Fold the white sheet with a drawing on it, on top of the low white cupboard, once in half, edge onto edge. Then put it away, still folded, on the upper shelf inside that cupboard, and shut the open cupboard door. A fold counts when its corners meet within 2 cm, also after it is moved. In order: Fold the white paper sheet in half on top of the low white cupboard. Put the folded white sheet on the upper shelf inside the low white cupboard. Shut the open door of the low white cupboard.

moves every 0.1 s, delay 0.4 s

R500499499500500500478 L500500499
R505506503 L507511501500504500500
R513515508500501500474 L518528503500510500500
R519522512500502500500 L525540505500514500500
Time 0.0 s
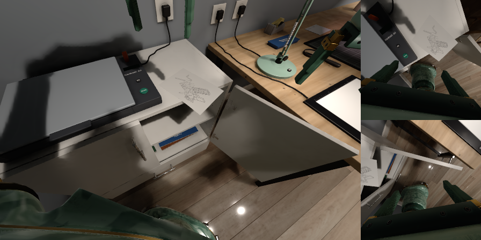C556 R578546304500600501596501471110e618508246 L488535335499600500596501471110e422496311

R520523513500503500478 L526543505500515500500
R519522512 L526542504500514499500
R519522512500502500478 L526542504501514499500
R520523512500502500500 L526542504501515499500
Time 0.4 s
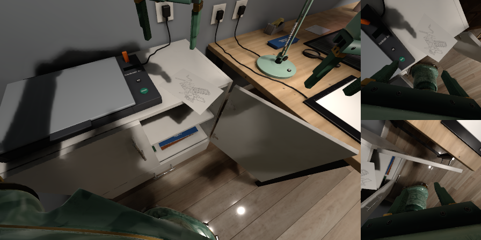C556 R582551306500600500595500470066e619510246 L493543336499600500592501461110e425500314

R520523512500502499478 L526542504500515499500
R519522512501502499500 L519531503500511499500
R518522513501502500500 L508514501
R514515509500502500500
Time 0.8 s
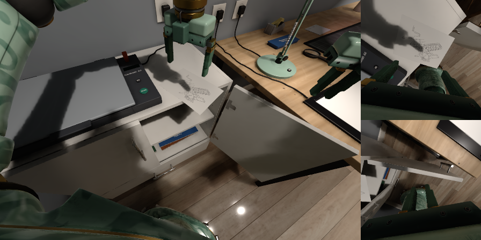C556 R591561312499600500594501466022e621517247 L505562338499600500581501442110e434513320

R506506503
hold
hold
hold
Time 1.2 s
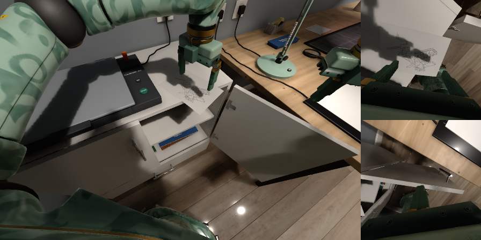C556 R599571318500600500593500463000e621524249 L511573339500600500573500432110e441523322

hold
R499498499
L499498499
hold
L500499500
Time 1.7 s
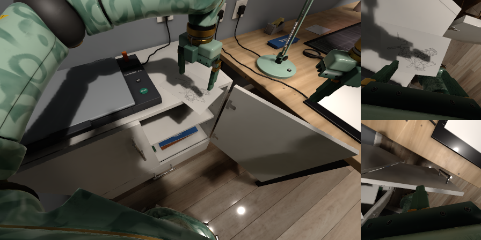C556 R600572318500600500593500463000e621525250 L511573339500600500573500432110e441523322

hold
hold
L498506504499500499500
L496516511497500497500e494520502
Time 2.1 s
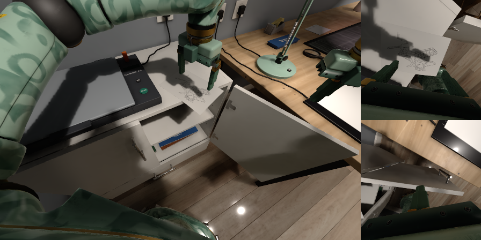C556 R600572318500600500593500463000e621525250 L511573339500600500573500432110e440523322

L495524516496500495500
L495525518496500495500
L496521513497500496500
L498516505
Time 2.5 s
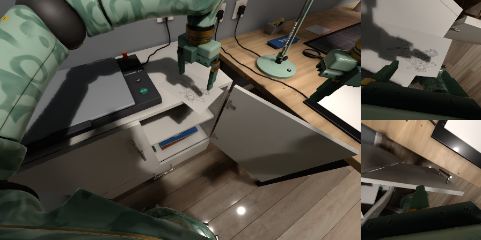C556 R600572318500600500593500463000e621525250 L511575341501600499573498432110e440524323

L499511500
L500507499
L498507501
L495507503
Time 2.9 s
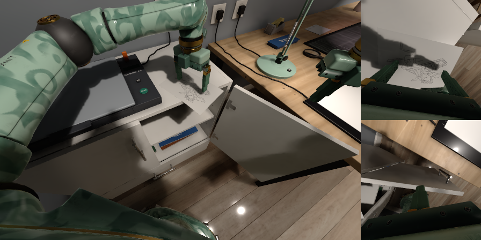C556 R600572318500600500593500463000e621525250 L509585347508599493573489432110e438535323

L491506507
L489506509
L489506509
L490506508
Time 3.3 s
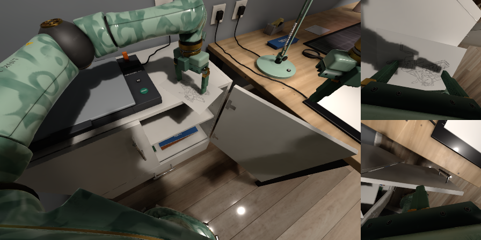C556 R600572318500600500593500463000e621525250 L509586348507600495573491432109e438536324

L493506505
hold
L498506500
hold
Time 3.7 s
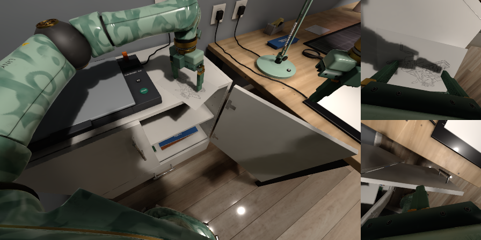C556 R600572318500600500593500463000e621525250 L505586352506600495573492432110e436536323

hold
L499506499499500500500
L499507499502500503500
L500508499503500504500
L500507499502500503492
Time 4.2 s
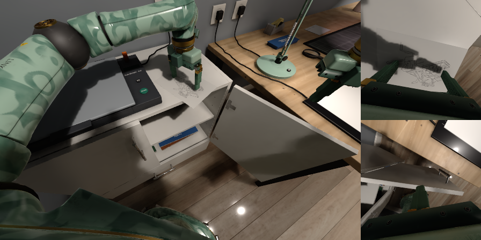C556 R600572318500600500593500463000e621525250 L503586353506600495573492432110e435536323

L500506499501500501500
L500504498500500500488
hold
L500505499499500500490
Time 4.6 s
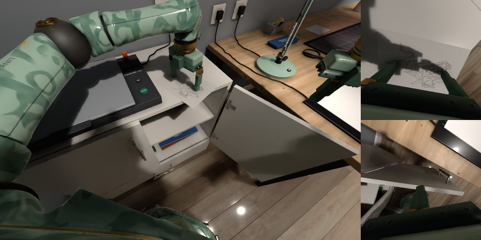C556 R600572318500600500593500463000e621525250 L503587353501600499573499432110e436536323

L499504499499500500490
L500504499500500500497
hold
L500504499500500500488
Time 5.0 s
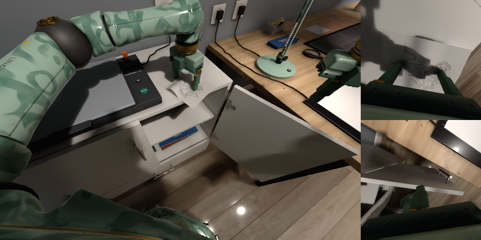C556 R600572318500600500593500463000e621525250 L503588352500600501573500432090e437535323

hold
hold
hold
L499501499499500500497
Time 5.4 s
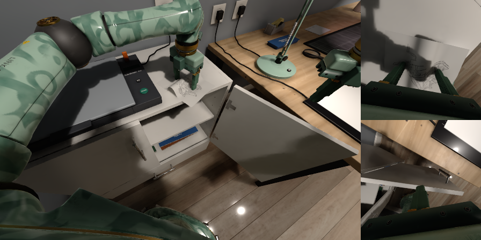C556 R600572318500600500593500463000e621525250 L503588352500600501573500432078e437535323

L499497499499500500492
L500494500
L500492499501499500490
L500491499501500500490
L500491500500500500490
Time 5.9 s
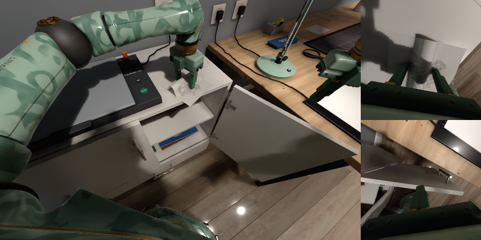C556 R600572318500600500593500463000e621525250 L503588352500600500573500431063e437535323

L500490500500500500490
L500489499500500500490
L500489499500500500490
L500490499500500500490
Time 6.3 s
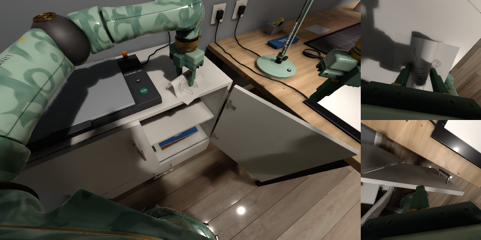C556 R600572318500600500593500463000e621525250 L503585352500600501573501432048e437533323

L500490499500500500490
L499490499500500500491
L499491499500500500491
L500493500
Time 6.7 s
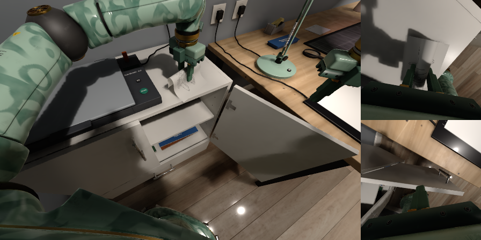C556 R600572318500600500593500463000e621525250 L503580352500600500573500432028e437531323

L500493500500500500495
L500493499501501501500
L500494500508504507500
L500494501515508514500
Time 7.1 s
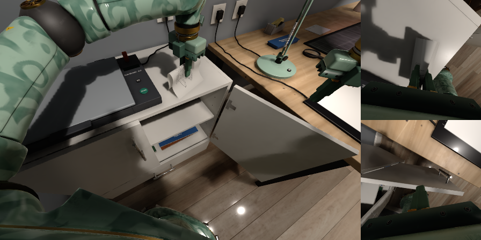C556 R600572318500600500593500463000e621525250 L503576352500600500573500432009e437528323

L500494501519509517500
L500495501520509517500
L500498501520510516500
L500501501520510515500
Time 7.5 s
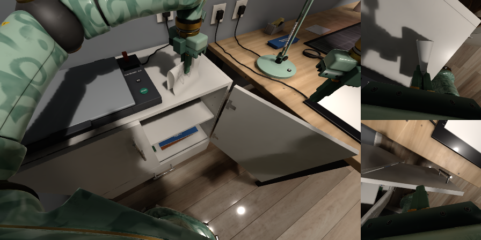C556 R600572318500600500593500463000e621525250 L503574352496600505571507430002e439526322

L501505500521509514500
L502509498521508513500e517502498
L502513496517507511500e517507499
L503517494512505508500
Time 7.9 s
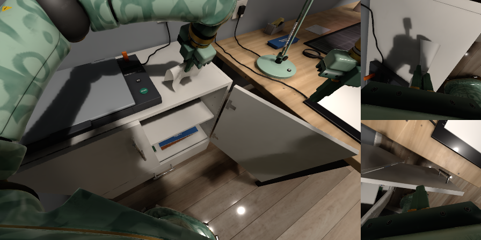C556 R600572318500600500593500463000e621525250 L503572353474590536554544428002e446520321

L504519493
L504517493502500501538
L499505499500500500500
L496491506500500500540
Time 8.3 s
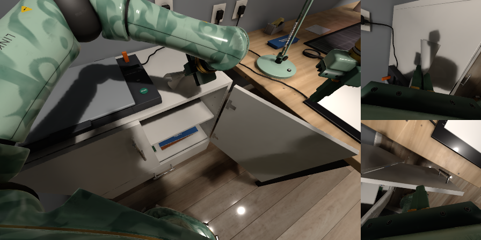C556 R600572318500600500593500463000e621525250 L504576353465569563534572440002e453520321

L494484510500500500540
L495484508499500500540
L501490496500500500540
L508497483500500500540
